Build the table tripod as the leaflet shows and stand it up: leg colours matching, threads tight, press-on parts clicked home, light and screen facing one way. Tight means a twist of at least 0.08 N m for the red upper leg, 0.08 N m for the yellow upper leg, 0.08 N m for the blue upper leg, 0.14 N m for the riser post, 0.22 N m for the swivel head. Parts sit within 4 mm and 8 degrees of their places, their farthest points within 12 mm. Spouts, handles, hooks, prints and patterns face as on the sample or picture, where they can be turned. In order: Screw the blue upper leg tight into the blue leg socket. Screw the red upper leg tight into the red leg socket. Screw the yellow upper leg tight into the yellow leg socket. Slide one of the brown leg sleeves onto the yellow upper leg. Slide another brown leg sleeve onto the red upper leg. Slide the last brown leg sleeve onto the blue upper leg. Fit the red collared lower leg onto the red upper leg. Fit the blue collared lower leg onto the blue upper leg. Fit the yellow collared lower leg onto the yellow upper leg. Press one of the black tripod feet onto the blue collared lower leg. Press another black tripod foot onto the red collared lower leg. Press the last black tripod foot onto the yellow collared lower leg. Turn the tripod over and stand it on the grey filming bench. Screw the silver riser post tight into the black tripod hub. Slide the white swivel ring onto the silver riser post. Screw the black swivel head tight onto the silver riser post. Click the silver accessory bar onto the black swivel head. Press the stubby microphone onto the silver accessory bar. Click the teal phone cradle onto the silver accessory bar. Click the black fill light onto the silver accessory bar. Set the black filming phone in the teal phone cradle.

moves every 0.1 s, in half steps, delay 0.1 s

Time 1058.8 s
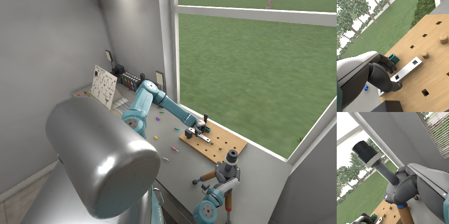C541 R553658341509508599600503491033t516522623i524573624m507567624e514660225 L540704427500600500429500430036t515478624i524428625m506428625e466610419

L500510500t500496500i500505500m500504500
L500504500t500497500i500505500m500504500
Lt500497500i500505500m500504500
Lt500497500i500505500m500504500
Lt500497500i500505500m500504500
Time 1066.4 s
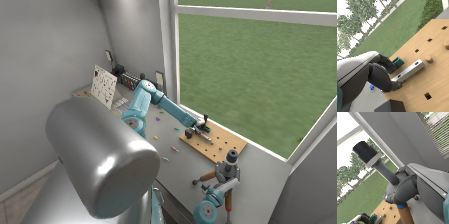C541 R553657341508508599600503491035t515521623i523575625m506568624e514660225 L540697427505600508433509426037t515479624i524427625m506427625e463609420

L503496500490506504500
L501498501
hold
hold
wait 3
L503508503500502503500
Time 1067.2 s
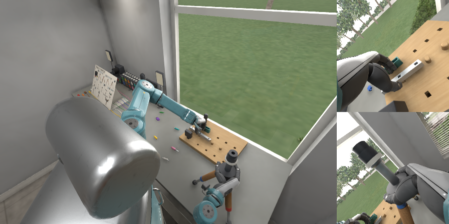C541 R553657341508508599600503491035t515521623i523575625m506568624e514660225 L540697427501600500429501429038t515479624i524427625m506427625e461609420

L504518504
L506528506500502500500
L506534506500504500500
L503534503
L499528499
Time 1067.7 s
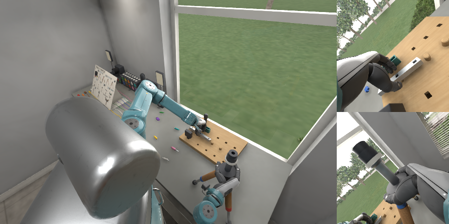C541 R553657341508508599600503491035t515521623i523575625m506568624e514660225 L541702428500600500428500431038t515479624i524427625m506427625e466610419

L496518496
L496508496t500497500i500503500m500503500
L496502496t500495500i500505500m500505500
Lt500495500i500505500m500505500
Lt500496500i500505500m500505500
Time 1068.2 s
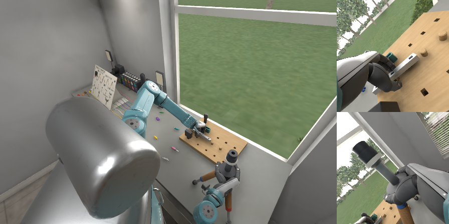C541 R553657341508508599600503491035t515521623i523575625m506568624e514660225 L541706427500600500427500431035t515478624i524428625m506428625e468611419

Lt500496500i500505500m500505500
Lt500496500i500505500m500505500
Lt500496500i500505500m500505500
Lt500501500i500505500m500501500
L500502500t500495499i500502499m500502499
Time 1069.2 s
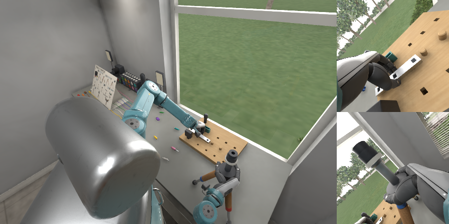C541 R553657341508508599600503491035t515521623i523575625m506568624e514660225 L540706427500600500427500431019t515471624i524437625m507437625e468611419

Li499506498
hold
hold
L500496500
L500492500
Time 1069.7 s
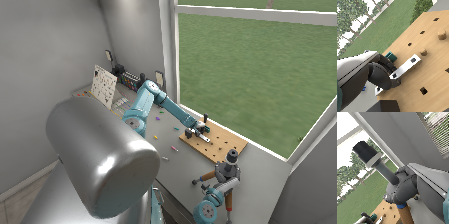C541 R553657341508508599600503491035t515521623i523575625m506568624e514660225 L540706427500600500427500431019t515471624i524437625m506437625e468611419

L500482500
L501474499
L501468499
L500464500
L501470501
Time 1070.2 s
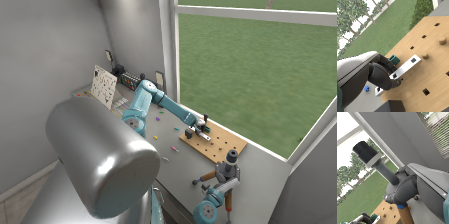C541 R553657341508508599600503491035t515521623i523575625m506568624e514660225 L540701427500600500428500431019t515471624i524437625m506436625e464610420

L500480500
L500488500
L500496500
hold
hold
L507492499
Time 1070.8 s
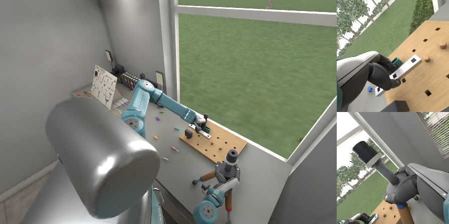C541 R553657341508508599600503491035t515521623i523575625m506568624e514660225 L540696427500600500427500431019t515471624i524437625m506436625e461609420

L516482496
Rt498512498i500491499m500495498 L528470492
L538458491
L551442487500504500500
L558430480500506500500
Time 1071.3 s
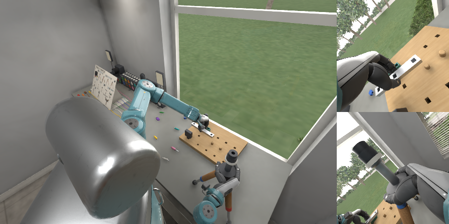C541 R553658341508508599600503491035t515521623i524575624m507567624e514660225 L546690426500600500428500431019t515471624i524437625m506436625e463609420

Rt499513498i499491499 L560424475499510499500
L560420473499514499500
L556418468499518499500
L553416463497524497500
L546416458497530497500
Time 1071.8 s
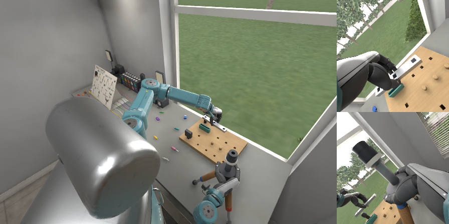C541 R553658341508508599600503491035t516521623i524575624m507567624e514660225 L561670419500600499420500439019t515471624i524437625m506436625e471607419

L539416454499534496500
L533416448497540494500
L529418444497544494500
L521420438499548496500
L515422432500554494500
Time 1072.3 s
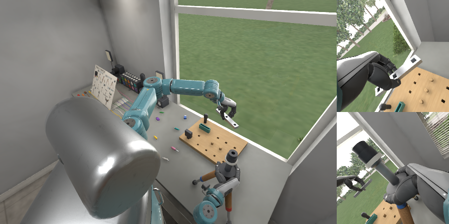C541 R553658341508508599600503491035t516521623i524575624m507567624e514660225 L572647406504600496405502470019t515471624i524437625m506437625e476604418

L508426428499558493500
Re500500500 L502428425499562493500e517480495
L494434422500564494500
L487438418503566494500
L480446413503568494500
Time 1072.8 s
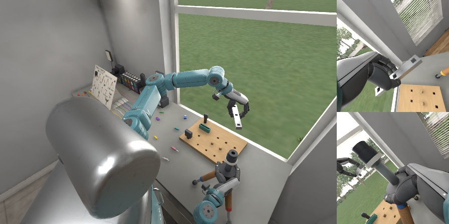C541 R553658341508508599600503491035t516521623i524575624m507567624e514659225 L573627385507600493403508524019t515471624i524437625m506437625e481600417

L477450411501568496500
L472458411504566499500
L466466408507566499500
L462472406506566500500e543480478
L460480408506562500500e547478474
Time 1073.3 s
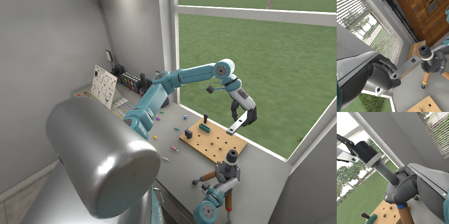C541 R553658341508508599600503491035t516521623i524575624m507567624e514659225 L566614361506600494436509576019t515471624i524437625m506437625e491595413

L460488410507558502500e547478471
L460498416507552504500
L466506430507542504500
L472514446506532503500
L479520464503520503500
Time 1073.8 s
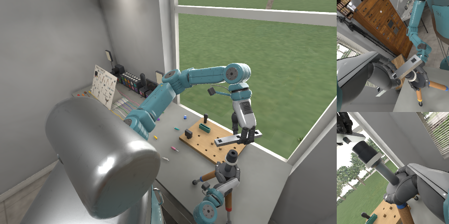C541 R553658341508508599600503491035t516521623i524575624m507567624e514659225 L556612339502600498482502598019t515471624i524437625m506437625e503591406

L488520479501512501500
L496516490
L500512497
L501508501
hold
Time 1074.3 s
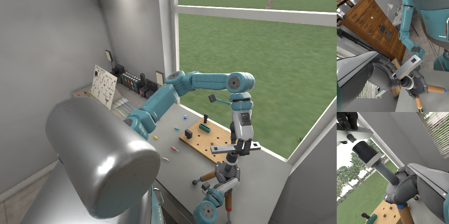C541 R553658341508508599600503491035t516521623i524575624m507567624e514659225 L552617333501600500493500600019t515471624i524437625m506436625e506592404

L500500500
hold
hold
L501502501499500501500
L501506501
L499508501
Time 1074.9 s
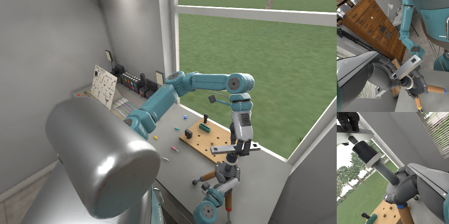C541 R553658341508508599600503491035t516521623i524575624m507567624e514659225 L553617333500600499492501600019t515471624i524437625m506437625e506592404

L499510501
L500508500497498500500
L500506500
L500502500500500500500
hold
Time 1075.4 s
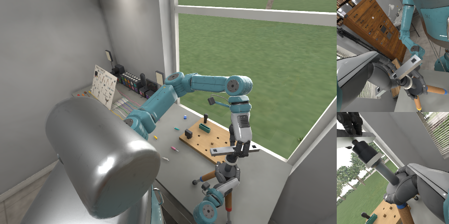C541 R553658341508508599600503491035t516521623i524575624m507567624e514659225 L552619333500600498492502600019t515471624i524437625m506437625e505594405

L500500500
hold
Lt501484496i499508498m500508497
L501502501t503473490i498514496m499514494
L501506501t504464484i497518493m499518491
L500512500i497518493
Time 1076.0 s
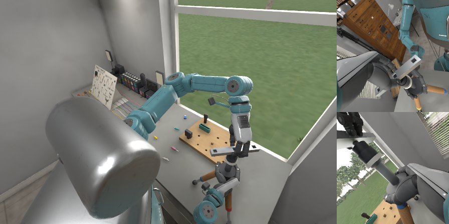C541 R553658341508508599600503491035t516521623i524575624m507567624e514659225 L552620333500600499492501600018t515470624i524437625m506437625e505594405

L500516500t504464483i497519492m499518491
L500516500
L500516500
L500520500501500499500
L501524501
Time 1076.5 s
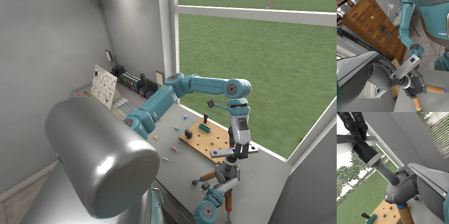C541 R553658341508508599600503491035t516521623i524575624m507567624e514659225 L552622333501600498492502600017t514470624i522437625m504438625e504595405

L501528501
L501530501
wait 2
L503522503
L503518503
L503510503e499498501
